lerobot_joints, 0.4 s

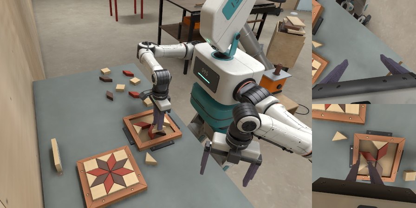R joints 97 3 -86 87 -83 95 85, 401 59 943, 0 -1 -100, 1 -100 1, 35. L joints 153 85 -126 112 -76 113 -103, 330 441 1028, 0 0 -100, -77 64 1, 128. Torso joints 309. Base. Camera 726 740 1657, -32 -72 -62, -92 38 4
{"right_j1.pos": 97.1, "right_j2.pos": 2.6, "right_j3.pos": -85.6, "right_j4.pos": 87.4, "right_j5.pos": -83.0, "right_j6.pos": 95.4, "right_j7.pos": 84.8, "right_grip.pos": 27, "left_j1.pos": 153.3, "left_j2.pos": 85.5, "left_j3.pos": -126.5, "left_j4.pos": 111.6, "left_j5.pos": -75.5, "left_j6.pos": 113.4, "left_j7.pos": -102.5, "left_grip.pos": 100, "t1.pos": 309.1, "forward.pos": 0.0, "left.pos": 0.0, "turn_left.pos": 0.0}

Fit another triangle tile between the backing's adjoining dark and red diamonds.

{"right_j1.pos": 95.9, "right_j2.pos": 1.0, "right_j3.pos": -86.6, "right_j4.pos": 85.6, "right_j5.pos": -84.7, "right_j6.pos": 94.0, "right_j7.pos": 81.5, "right_grip.pos": 19, "left_j1.pos": 153.3, "left_j2.pos": 85.5, "left_j3.pos": -126.5, "left_j4.pos": 111.5, "left_j5.pos": -75.5, "left_j6.pos": 113.4, "left_j7.pos": -102.6, "left_grip.pos": 100, "t1.pos": 309.1, "forward.pos": 0.0, "left.pos": 0.0, "turn_left.pos": 0.0}
